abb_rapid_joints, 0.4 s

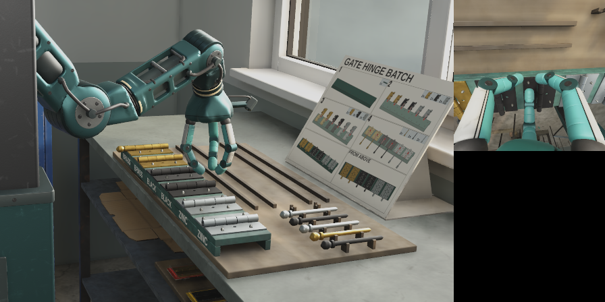R joints 74 32 84 22 -86 139, 245 -488 78, -10 -3 -99, -86 50 7, 26, tips 0 -21 152, 18 11 152, -18 10 153. Torso joints 725. Base. Camera -1002 5 476, 89 -37 -26, -38 -93 5
MoveAbsJ [74.1,32.3,83.7,21.6,-86.3,138.6], vmax, fine, tool0;
g_MoveTo 25.5;
Set_thumb [0.0,-21.2,152.2];
Set_index [18.4,10.6,152.5];
Set_middle [-17.9,10.3,152.8];
Set_torso [724.8];
Set_base [0.0,0.0,0.0];

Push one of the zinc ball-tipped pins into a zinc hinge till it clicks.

MoveAbsJ [85.0,37.9,72.6,24.6,-86.6,127.2], vmax, fine, tool0;
g_MoveTo 25.4;
Set_thumb [0.0,-20.7,152.2];
Set_index [19.3,11.0,151.6];
Set_middle [-17.7,10.5,152.9];
